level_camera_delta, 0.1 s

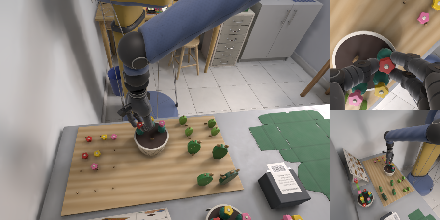R -74 603 451, -1 100 4, -70 -4 71, 15, tips 0 -20 176, 15 18 177, -15 17 178. Base. Camera 740, 3 75 66, 100 -4 0

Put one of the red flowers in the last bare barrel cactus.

R500499500500500500505t500497500i500503500m500503500 B500500500
